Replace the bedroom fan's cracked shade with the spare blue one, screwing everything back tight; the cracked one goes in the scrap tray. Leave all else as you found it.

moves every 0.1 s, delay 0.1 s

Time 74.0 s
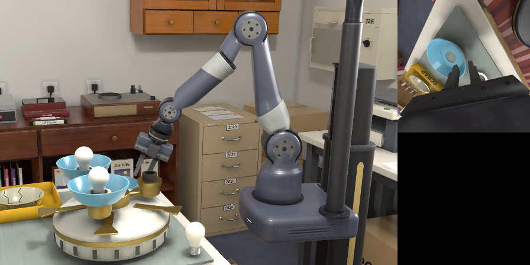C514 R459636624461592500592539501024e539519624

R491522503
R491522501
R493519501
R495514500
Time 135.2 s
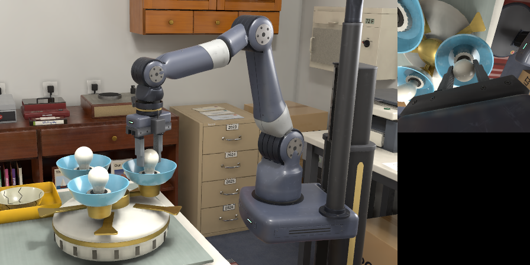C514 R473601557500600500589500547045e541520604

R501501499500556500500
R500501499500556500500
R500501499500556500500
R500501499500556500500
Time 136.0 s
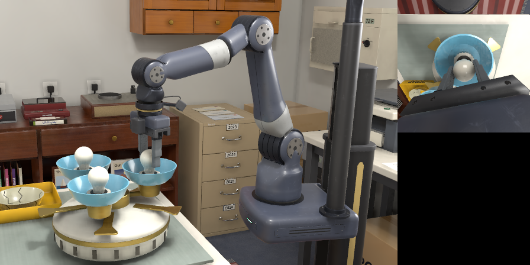C514 R474601557500600500537500407045e541520604

R499501499500556501500
R498501499500556501500
R498501500500556501500
R498501500500556501500
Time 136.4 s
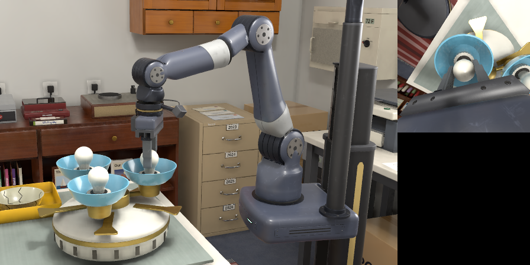C514 R474601557500600500456500410045e541521604

R498501500500556501500
R498501501500556501500
R498501501500556500500
R499501501500556500500
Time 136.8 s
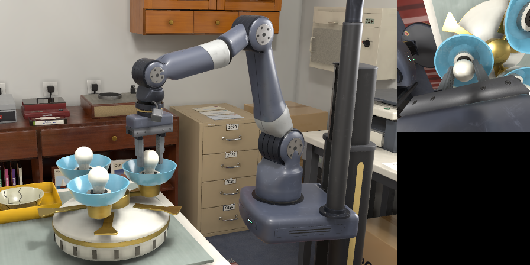C514 R473601557500600500404500472045e541521604

R499501501500557500500
R499501501500556500500
R499501502500556500500
R500501502500552500512
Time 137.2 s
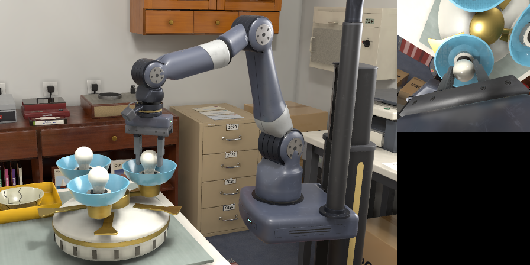C514 R473601557500600500415500552045e540521604

R500501502500532500500
R500500501500512500500
hold
R501501501500496500500
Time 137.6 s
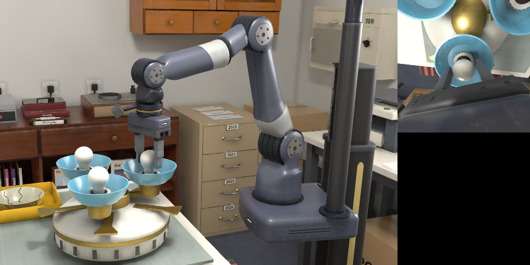C514 R473601557500600500427500568057e540521604

R501501501500478500500
R500501501500458500500
R500500501500448500500
R500500501500447500500
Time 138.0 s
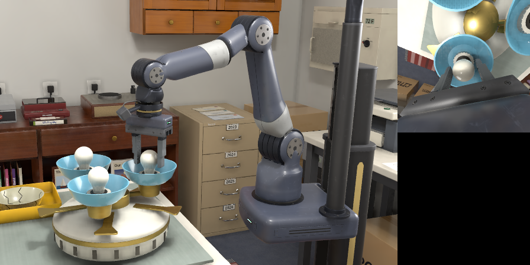C514 R473601557500600500403500523057e540521604

R501501501500446500500
R501501501500446500500
R501501501500446500500
R500500501500446500500
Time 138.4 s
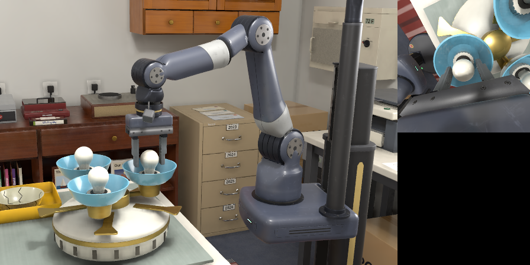C514 R473601557500600500422500437057e540521604

R500501501500447500500
R500501501500447500500
R501501501500446500500
R501500501500446500500
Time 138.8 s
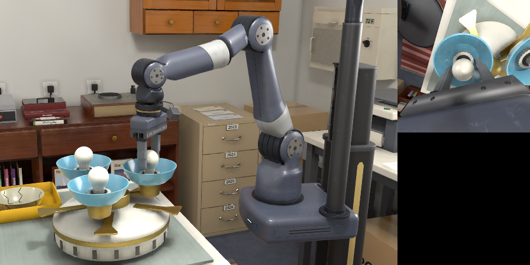C514 R473601557500600500490500400057e540521604

R501500501500446500500
R500501501500450500500
R500501501500469500500
R500501501500489500500
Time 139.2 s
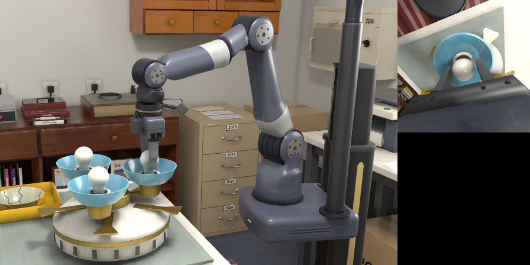C514 R473601557500600500545500411057e541521604

hold
R501500501500500500484
hold
hold
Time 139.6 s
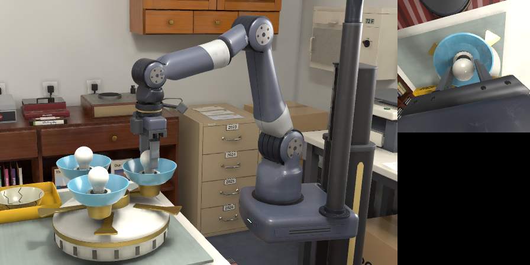C514 R473601557500600500547500412047e541521604

hold
R500501500500504500500
R500501500500522500493
R500501501499542500504
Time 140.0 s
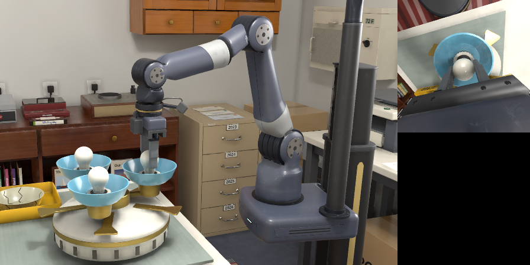C514 R473601557500600500534500406046e540521604

R500501500499552500500
R500501500500553500500
R500501500499553500500
R500501500499554500500
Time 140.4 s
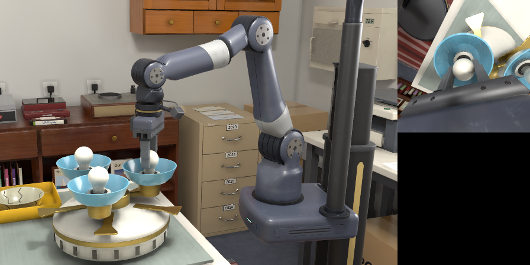C514 R473601557500600500449500414046e540521604

R500501500499554500500
R500501500499554501500
R500501500500554501500
R500501500500554500500
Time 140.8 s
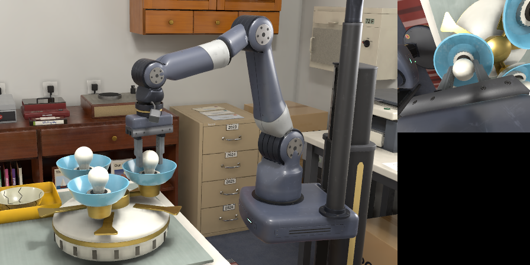C514 R473602557500600501403501476047e540521604

R500501499499554501500
R499501500499551501490
R500501501500534501490
R500501501500514500490
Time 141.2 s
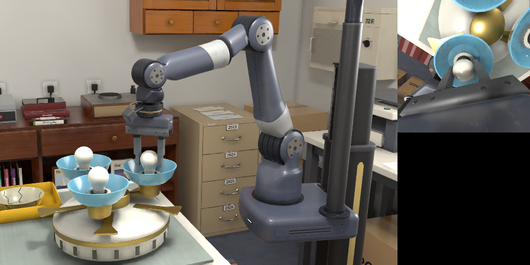C514 R473602557500600500404500529046e540521604

hold
hold
R500500501500503500500
R500500501500503500504
hold
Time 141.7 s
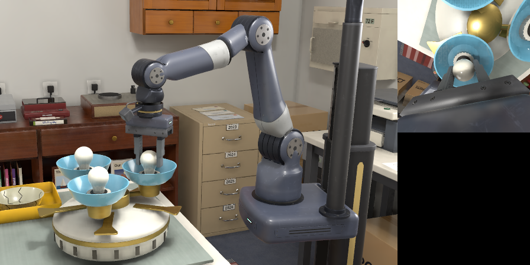C514 R473602557500600500405500532046e540521604

hold
R500500501500502500511
hold
hold
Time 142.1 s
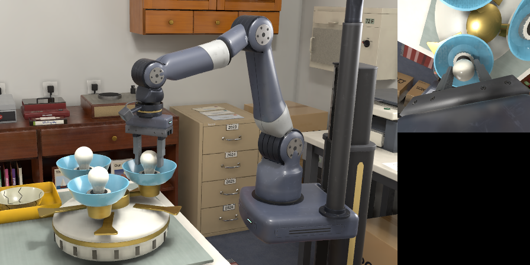C514 R473601557500600500406500533057e540521604

hold
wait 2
R501489501
R501475501499500500523
R503463503
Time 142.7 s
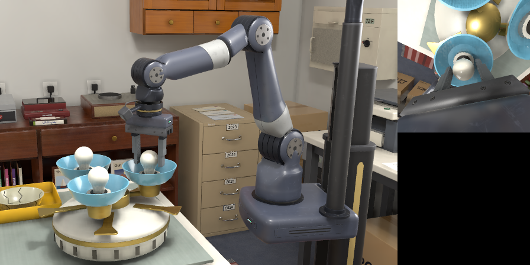C514 R473598557500600500406500534057e541520605

R506457505
R513456510
R521461515
R524469518
